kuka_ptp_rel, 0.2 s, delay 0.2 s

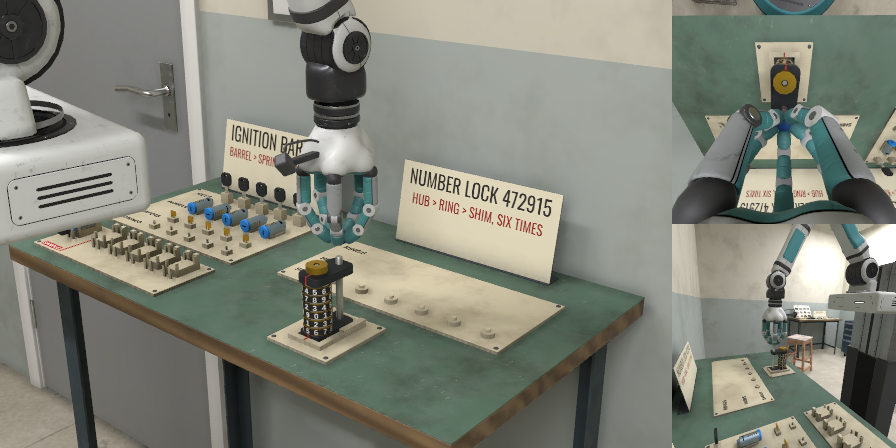R joints -3 34 121 0 25 -43, 498 25 142, 0 0 -100, 70 72 1, 13, tips 0 -14 146, 13 -4 146, 9 12 147, -9 13 146, -14 -5 147. Torso joints 869. Base. Camera -225 -894 593, 58 74 -35, 78 -62 -1

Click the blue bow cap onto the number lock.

PTP_REL {A1 -0.01, A2 1.09, A3 -0.38, A4 0.01, A5 -0.71, A6 -0.01}
GRIP(0.1)
